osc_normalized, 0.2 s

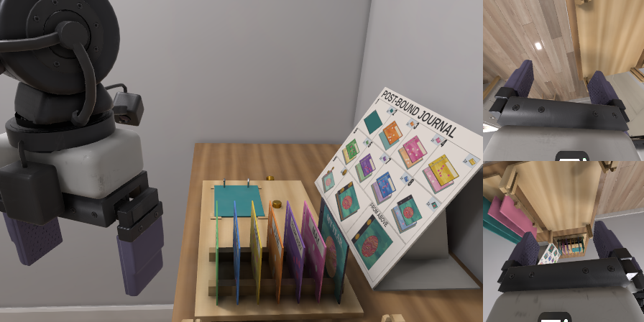R 221 -7 252, 34 0 -94, 1 100 0, 94. L 475 181 256, 2 -5 -100, -42 -91 4, 94. Base. Camera 197 82 452, 92 -8 -38, -7 -100 3

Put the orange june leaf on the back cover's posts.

[0.000, 0.000, 0.000, 0.000, 0.000, 0.000, -1.00, 0.000, 0.000, 0.000, 0.000, 0.000, 0.000, -1.00, 0.114, 0.000, 0.000]
